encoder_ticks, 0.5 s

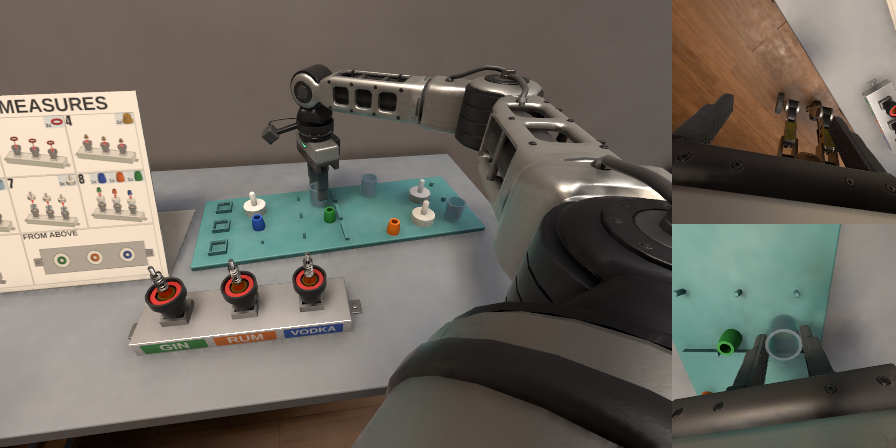R joints 86 63 -88 77 89 -88 -53, 487 -428 926, 0 0 -100, 92 -38 0, 36. L joints 141 40 -123 83 -54 98 -145, 452 251 1178, 0 0 -100, 0 -100 0, 110. Torso joints 402. Base. Head -47 41. Camera 97 -62 1283, 51 -56 -65, -74 -68 0
3024,2764,1048,2923,3055,1046,1439,36,3647,2501,654,2994,1433,3167,398,110,402,0,0,2048,1509,2510

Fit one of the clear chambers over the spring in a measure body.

3086,2749,1090,3021,3073,944,1554,33,3647,2501,654,2994,1433,3167,398,110,402,0,0,2048,1510,2510
